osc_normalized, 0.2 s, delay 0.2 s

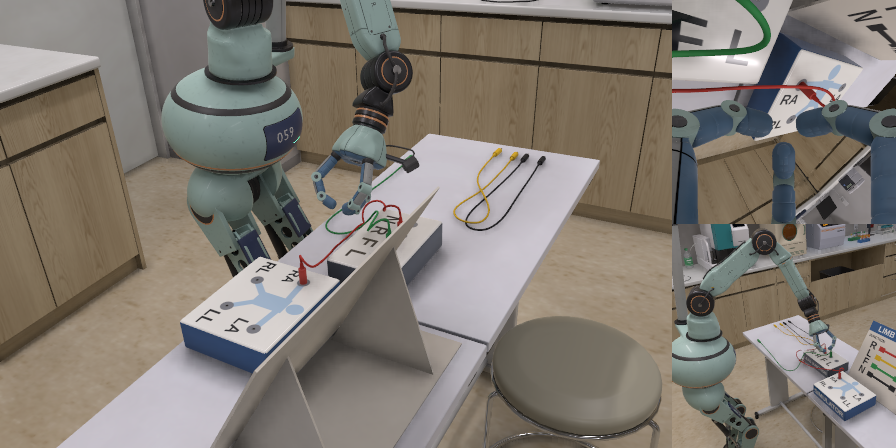R 421 -332 871, -4 -64 -76, -8 -76 64, 21, tips 0 -18 133, 16 9 133, -16 9 133. Base. Camera 967 -1180 1417, -48 73 -49, 85 52 -6

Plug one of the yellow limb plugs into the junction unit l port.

[0.035, 0.297, 0.006, 0.145, -0.010, 0.003, 0.70, 0.000, 0.000, 0.000, 0.000, 0.000, 0.000, 0.000, 0.000, 0.000, 0.000, 0.000, 0.000]
